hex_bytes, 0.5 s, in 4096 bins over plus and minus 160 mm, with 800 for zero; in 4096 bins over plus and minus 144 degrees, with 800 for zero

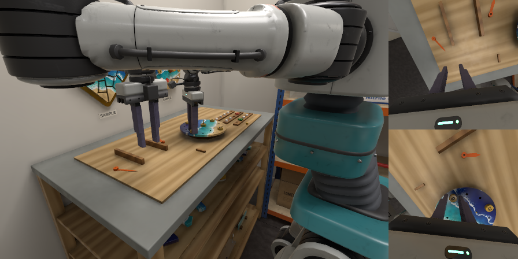R -12 278 758, 0 100 0, -33 0 94, 34. L -136 213 499, 0 100 0, 68 0 73, 37. Base. Camera 334, -1 35 94, 100 2 0

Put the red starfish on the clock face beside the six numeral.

70D89D57C800800800B1B800800800800800800B5F800800800
